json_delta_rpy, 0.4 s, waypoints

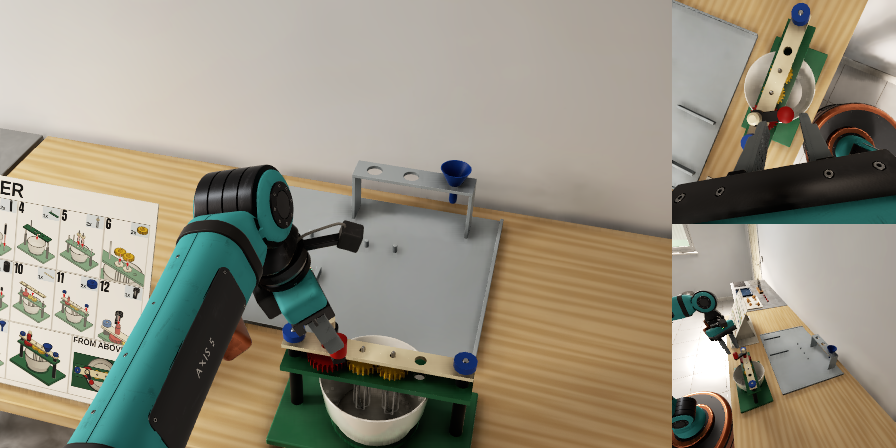R 441 -34 1076, 25 -30 -92, -77 -64 0, 38. Base. Camera -219 -282 1801, 74 26 -62, 33 -94 0

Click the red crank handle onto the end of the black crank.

{"arm": {"position": {"x": 31.6, "y": 4.2, "z": -5.4}, "rotation": {"roll": 9.9, "pitch": 22.3, "yaw": -4.3}}, "base": {"forward": 0.0, "left": 0.2, "turn_left": 0.0}}
